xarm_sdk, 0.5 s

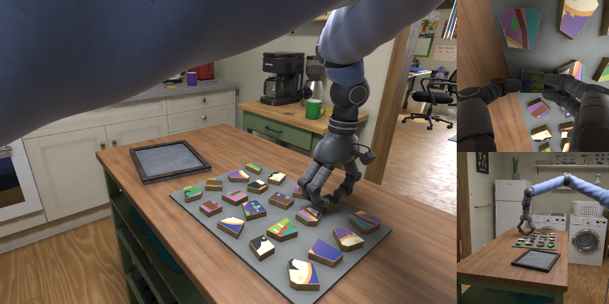R 820 -303 31, -2 1 -100, -97 25 2, 36, tips 0 -31 159, 15 27 160, -15 28 160. Base. Camera 259 -584 403, 60 70 -39, 76 -65 0
arm.set_servo_cartesian([819.9, -302.7, 30.9, 178.6, 0.3, -104.3])
arm.set_gripper_position(202)
arm.move_thumb(0.0, -31.0, 158.9)
arm.move_index(15.2, 27.4, 160.1)
arm.move_middle(-15.2, 27.9, 160.4)
base.move(0.0, 0.0, 0.0)

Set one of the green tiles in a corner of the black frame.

arm.set_servo_cartesian([795.7, -235.2, 62.4, 178.6, 0.3, -104.3])
arm.set_gripper_position(119)
arm.move_thumb(0.0, -27.6, 157.9)
arm.move_index(15.2, 25.3, 159.1)
arm.move_middle(-15.2, 24.9, 159.4)
base.move(-0.1, 0.0, 0.0)
